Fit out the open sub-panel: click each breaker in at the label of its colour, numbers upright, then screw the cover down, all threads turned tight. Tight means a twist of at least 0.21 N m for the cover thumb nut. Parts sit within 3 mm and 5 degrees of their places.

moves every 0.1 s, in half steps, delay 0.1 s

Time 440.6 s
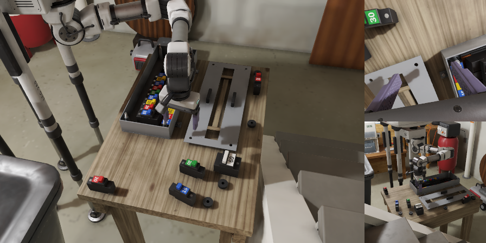C548 R495695413499600501407499538090e489641502

R534500383498506498500
R530502395498506498500
R526504412498506498500
R516512447
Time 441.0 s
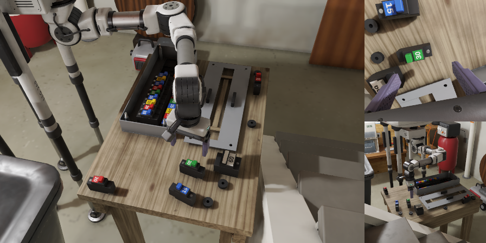C548 R500695392500600501409499542090e489640483

R508522481
R506518499
hold
hold
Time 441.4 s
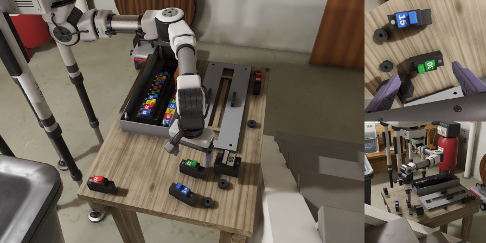C548 R502698387500600501409500542090e488642476

hold
R500510502
R500522502
R502538500
R502554500e502536500
